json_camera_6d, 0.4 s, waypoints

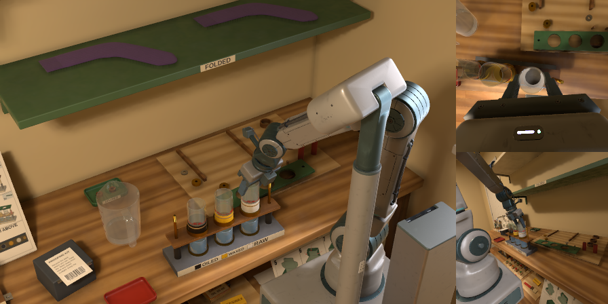R 61 94 1777, -25 55 80, 77 -39 51, 49. Base. Camera 1328, -1 -80 -60
{"arm": {"position": [0.061, 0.094, 1.777], "rotation": [-0.588, -0.742, 0.323, 0.770, -0.389, 0.507], "gripper": 0.049}, "base": [0.000, 0.000, 0.000]}

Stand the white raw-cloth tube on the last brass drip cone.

{"arm": {"position": [0.061, 0.100, 1.782], "rotation": [-0.587, -0.742, 0.323, 0.770, -0.389, 0.507], "gripper": 0.045}, "base": [0.000, 0.000, 0.000]}
